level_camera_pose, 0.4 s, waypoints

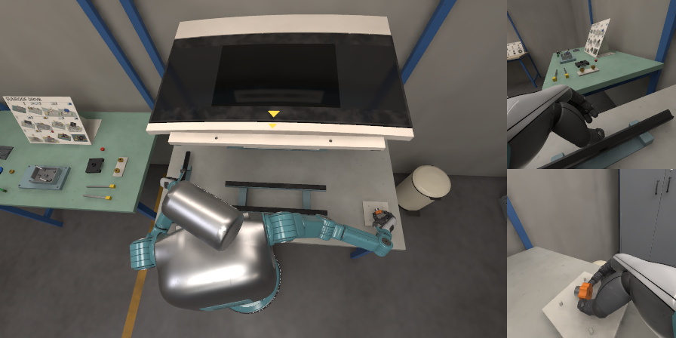R 536 1306 357, -18 65 74, 97 0 24, 16, tips 15 25 124, 16 68 125, 6 43 65. L -522 1206 537, 3 85 53, 100 1 -7, 23, tips 15 -28 124, 22 -66 125, 4 -65 126. Base. Camera 1336, -7 90 43, 100 8 0
R634827339482565574597500524016t500500500i500500500m500500500 L369801384503585553600501493023t500500500i500500500m500500500 B500500500

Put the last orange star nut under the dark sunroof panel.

R634823339482565574597500523002t501508498i501493499m500501498 L369801384503585553600501493022t500499499
